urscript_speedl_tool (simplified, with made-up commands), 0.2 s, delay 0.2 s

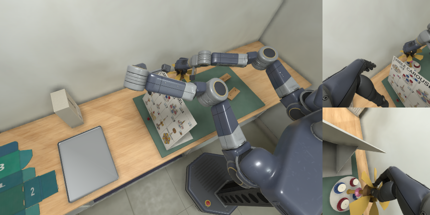R 154 763 716, 12 95 30, -94 0 35, 0, tips 17 37 125, 16 56 125, 7 45 63, -10 43 56, -22 42 51. L -44 564 471, 17 97 15, 28 10 -96, 96, tips 15 12 123, 21 -106 124, 4 -106 125, -13 -107 122, -28 -104 102. Base. Camera 981, 3 86 51, 100 -4 0

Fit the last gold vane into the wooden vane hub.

right: speedl(in_tool([-0.015, -0.001, -0.046, 0.00, 0.00, 0.00]), a=5)
right: rq_move(234)
right: set_thumb([-0.003, -0.007, 0.000])
right: set_index([0.000, 0.007, 0.000])
right: set_middle([0.000, -0.002, 0.023])
right: set_ring([0.000, -0.008, 0.022])
right: set_little([0.002, -0.009, 0.018])
left: speedl(in_tool([0.000, 0.000, 0.000, 0.00, 0.00, 0.00]), a=5)
left: rq_move(0)
left: set_thumb([0.000, 0.000, 0.000])
left: set_index([0.000, 0.000, 0.000])
left: set_middle([0.000, 0.000, 0.000])
left: set_ring([0.000, 0.000, 0.000])
left: set_little([0.000, 0.000, 0.000])
set_base([0.000, 0.000, 0.00])
